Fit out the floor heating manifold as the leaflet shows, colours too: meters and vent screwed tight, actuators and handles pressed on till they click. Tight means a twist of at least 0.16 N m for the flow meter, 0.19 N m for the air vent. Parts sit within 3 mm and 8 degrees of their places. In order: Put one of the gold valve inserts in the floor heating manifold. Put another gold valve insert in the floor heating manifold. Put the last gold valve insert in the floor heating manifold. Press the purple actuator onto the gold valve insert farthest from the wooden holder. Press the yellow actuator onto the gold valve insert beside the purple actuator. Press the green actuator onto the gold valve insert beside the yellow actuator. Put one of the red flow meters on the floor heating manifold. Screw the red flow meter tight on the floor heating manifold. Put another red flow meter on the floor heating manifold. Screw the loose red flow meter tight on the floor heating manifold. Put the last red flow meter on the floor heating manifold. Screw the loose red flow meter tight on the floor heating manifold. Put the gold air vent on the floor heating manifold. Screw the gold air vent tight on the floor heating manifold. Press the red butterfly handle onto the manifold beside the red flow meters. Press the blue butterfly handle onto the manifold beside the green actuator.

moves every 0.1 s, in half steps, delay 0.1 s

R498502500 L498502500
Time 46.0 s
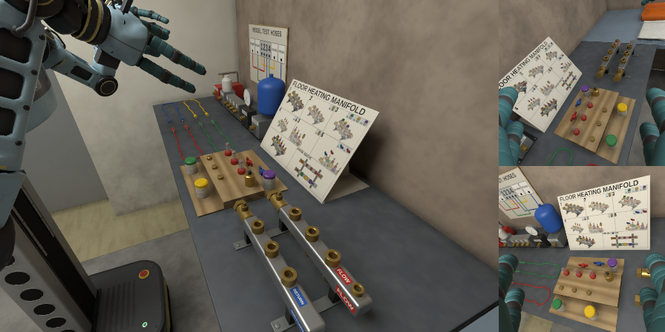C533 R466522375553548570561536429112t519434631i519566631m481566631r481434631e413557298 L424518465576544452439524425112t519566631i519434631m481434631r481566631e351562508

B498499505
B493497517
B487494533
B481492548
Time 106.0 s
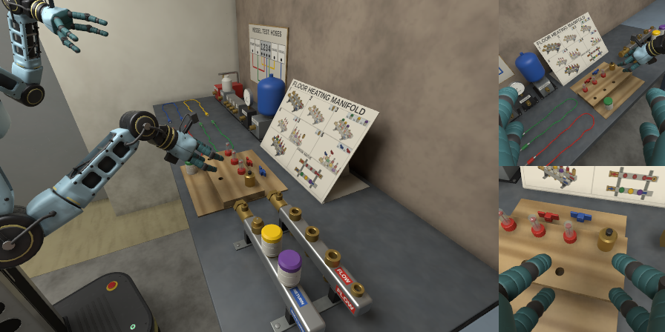C533 R468595409559567545561499421054t519465631i519535631m481534631r481465631e392584327 L376518471589544485473524407112t519566631i519434631m481434631r481566631e292562482

R428518612502474500500e503508548
R428520612502474500500e501508554
R430520612502476500500e501504556
R432520610502476500500
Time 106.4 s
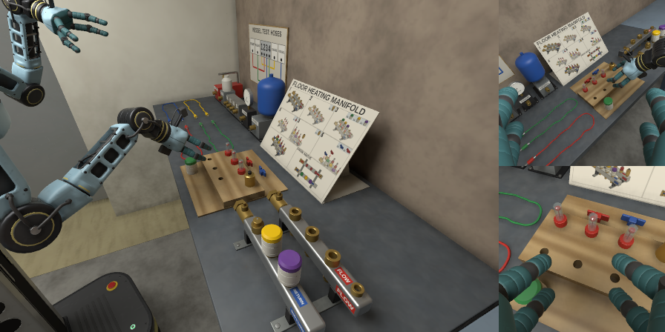C533 R456598429552567553572499431054t519465631i519535631m481534631r481465631e393586336 L376518471589544485473524407112t519566631i519434631m481434631r481566631e292562482

R443524591502480500500
R459532560502486500500
R478532529500492500500
R490524509
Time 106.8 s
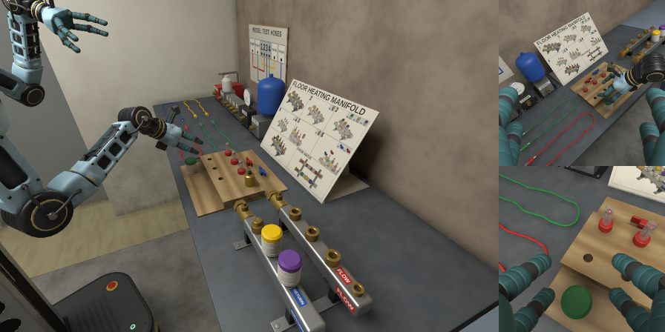C533 R447602444546567558579499438054t519465631i519535631m481534631r481465631e392586344 L376518471589544485473524407112t519566631i519434631m481434631r481566631e292562482

R498512500
hold
hold
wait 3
R500502498
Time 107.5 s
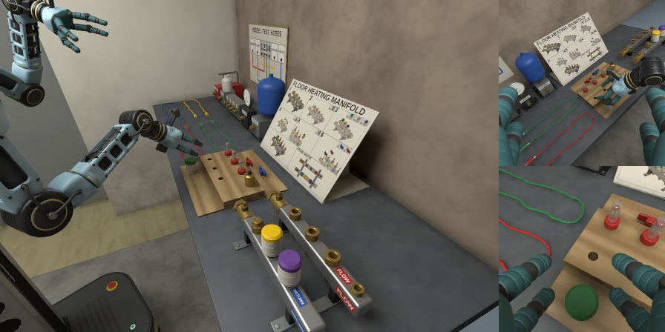C533 R446604445545567559580499439054t519465631i519535631m481534631r481465631e392586345 L376518471589543485472524407112t519566631i519434631m481434631r481566631e292562482

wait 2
R498516496502498500500
R498532496
R498546496502498502500
R498550496
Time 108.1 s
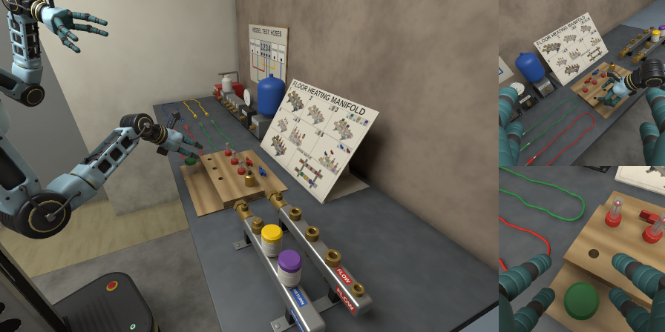C533 R446608445545567560580500440054t519465631i519535631m481534631r481465631e391587344 L376518471589544485472524407112t519566631i519434631m481434631r481566631e292562482

R498548498
R498540498
R498528498
hold
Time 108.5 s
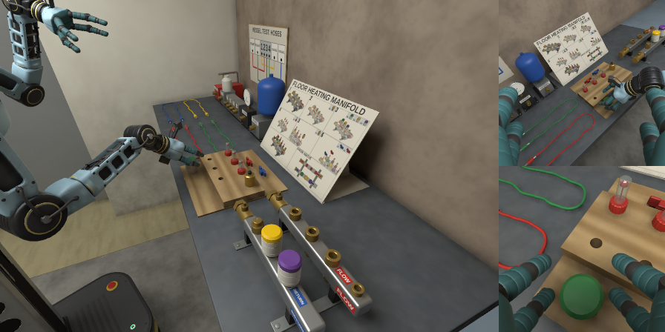C533 R446615445544567560580501440054t519465631i519535631m481534631r481465631e390587343 L376518471589544485472524407112t519566631i519434631m481434631r481566631e292562482

hold
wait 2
Rt500511500i500489500m500489500r500511500
R500502498t500507499i500490499m500490499r500510499
Rt500503500i500496500m500496500r500504500
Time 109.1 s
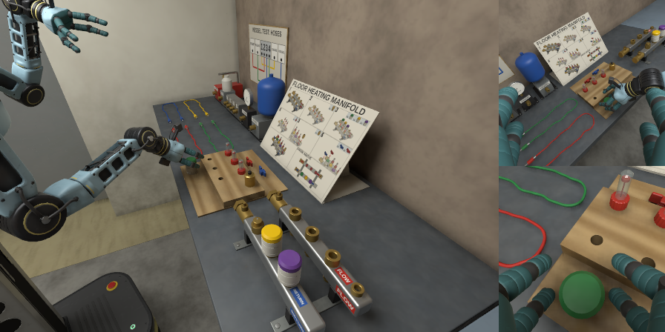C533 R446616445544567560580501440050t519467631i519533631m481533631r481467631e390587342 L376518471589544485472524407112t519566631i519434631m481434631r481566631e292562482

Rt500505500i500495500m500499500r500505500
Rt500510498i500487497m500487497r500514497
R500502500t500519494i500472490m500472491r500529490
Rt500523491i500465483m500462483r500538482
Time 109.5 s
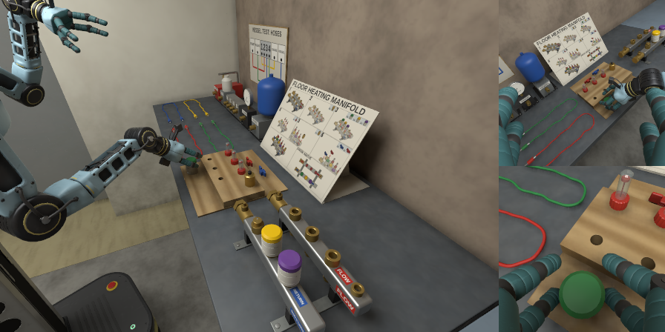C533 R446616444544567560580501440031t519476631i519524631m481527631r481474631e390587342 L376518471589543485472524407112t519566631i519434631m481434631r481566631e292562482

R500498498t500494502i500508503m500497501r500502500
R504484492500502500500r500502500e508500494
R511468481500504500500m500496501r500503500
R528462456500510500500m500494500
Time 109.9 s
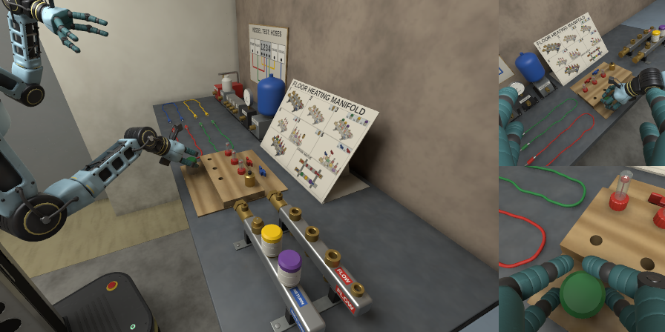C533 R446616444544567560580501440016t519481629i519513628m481528632r481474631e390587342 L376518471589543485472524407112t519566631i519434631m481434631r481566631e292562482

R544466430500516500500m500493499r500505500
R557468411500520498500r500506499
R563470403500522500500m500493498r500507499e505494448
R567470398500524500500m500492498r500508498e507492450
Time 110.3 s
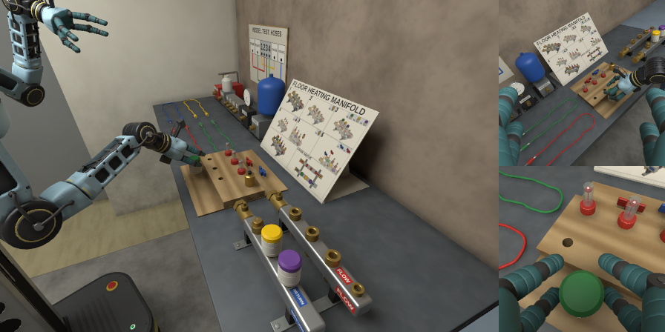C533 R453609434549567556575501434030t519476631i519523631m481527632r481473632e391586337 L376518471589543485472524407112t519566631i519434631m481434631r481566631e292562482

R567470398500524500500r500509498e507490452
R567470396498524498500m500492498e506490456
R567468396498524498500m500491498r500510498e506488458
R567468396498524500500m500491497e506488462
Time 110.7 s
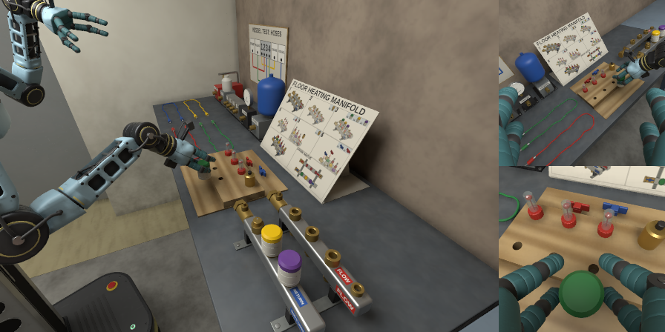C533 R464604417556567549566501424031t519476631i519523631m481526632r481473632e392585328 L376518471589543485472524407112t519566631i519434631m481434631r481566631e292562482

R567470396500526500500m500490497r500511497e508488464
R567470396500526500500r500512497
R567470396500524498500m500489497
R567468398500524498500r500513497
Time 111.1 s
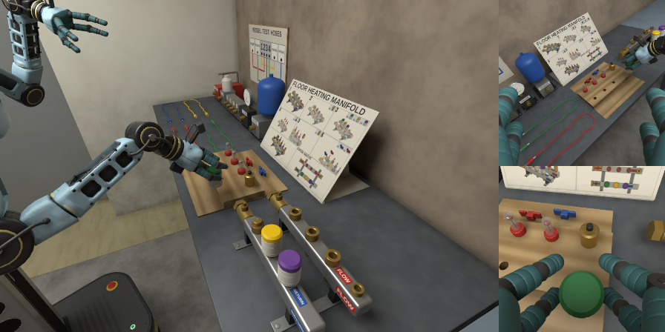C533 R476598399562567541554501416031t519476631i519523631m481526632r481473632e393583321 L376518471589543485472524407112t519566631i519434631m481434631r481566631e292562482

R567470398498524500500m500488497
R567470398498524500500m500488496r500514496e519486477
R567468398498524500500m500487496e523486479
R567468396500526500500r500515496e523486481
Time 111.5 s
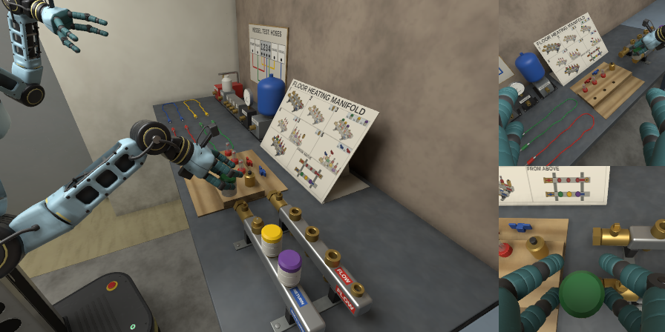C533 R488592381567567532542501409031t519476631i519523631m481526631r481474632e395581317 L376518471589543485472524407112t519566631i519434631m481434631r481566631e292562482

R565468398500524500500m500486496e525486485
R563470401498524498500e527486487
R557476409498522498500m500485496r500516495e525488489
R543494434500516498500
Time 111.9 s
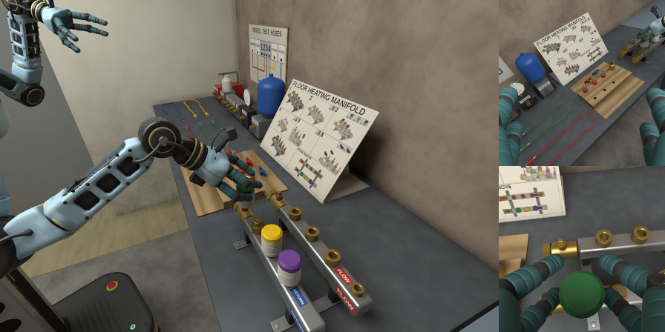C533 R500587363571567522529501404031t519476631i519523631m481526631r481474632e400578314 L376518471589543485472524407112t519566631i519434631m481434631r481566631e292562482

R524514461500510500500m500484496r500517495
R509518481
R502512494m500483496r500517495
Rr500518495
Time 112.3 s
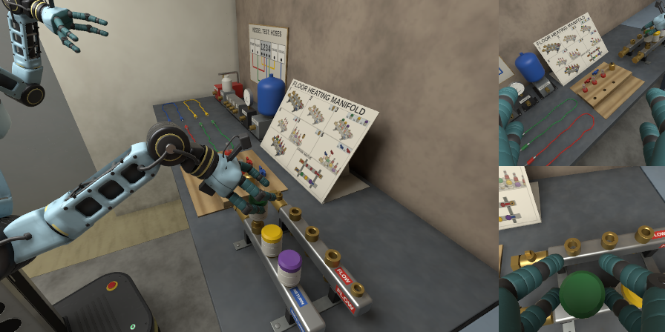C533 R505587354572567517522501402031t519476631i519523631m481526631r481474631e401577313 L376518471589544485472524407112t519566631i519434631m481434631r481566631e292562482

Rm500482495
Rm500481495r500518494
Rr500519494
Rm500480495
Rm500480494r500520494
R498500500
Rm500479494
Rr500521493
Rm500478493
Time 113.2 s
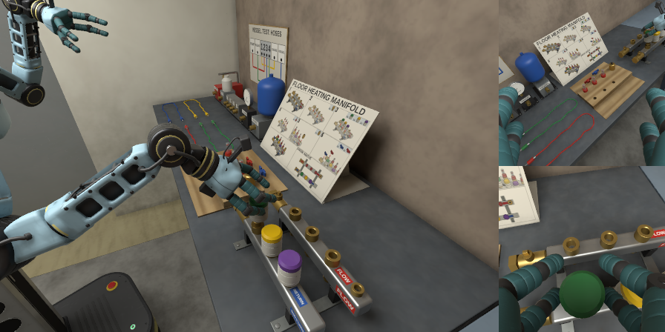C533 R505587354572567516522501402031t519476631i519523631m481526632r481474631e401577313 L376518471589544485472524407112t519566631i519434631m481434631r481566631e292562482

Rr500522493
hold
Rm500477493
R496506500m500477492r500523492
R492516500m500476492
R492524500
R494524498r500524492
R496526498498500498500m500475491
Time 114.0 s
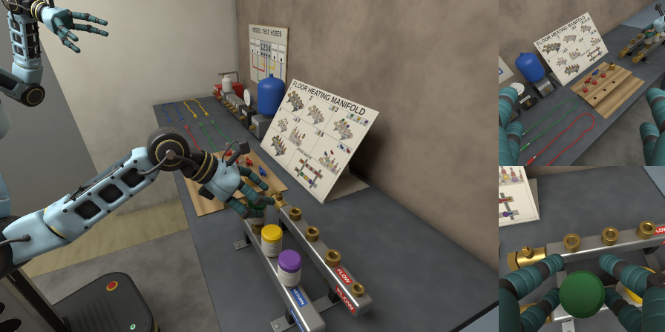C533 R505590354572567516522501402031t519476631i519523631m481526632r481474631e400578313 L376518471589544485472524407112t519566631i519434631m481434631r481566631e292562482

R498528498
R498530500r500525491
R498532500m500474491
R498526500m500474490r500526491
